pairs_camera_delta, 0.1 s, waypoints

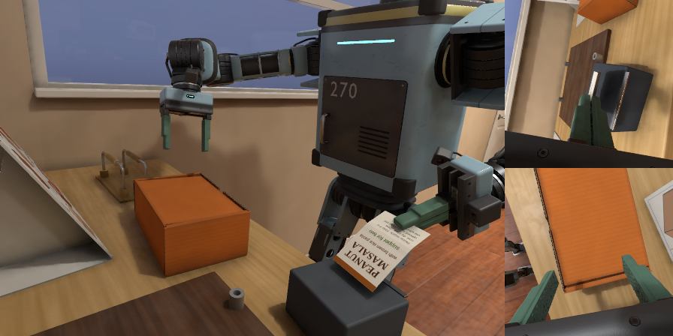R -149 -52 712, 1 100 -6, -85 -3 -52, 80. L 220 81 451, -92 38 -8, 30 83 47, 0. Base. Camera 346, 7 -95 -29

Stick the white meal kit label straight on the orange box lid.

R: position x=+0 y=-1 z=-1 rotation rx=+0.2 ry=+0.0 rz=+0.1 | L: position x=-97 y=-46 z=+37 rotation rx=+0.2 ry=-1.2 rz=-0.4 grip=+1 | base forward=+0 left=+0 turn_left=+0.0
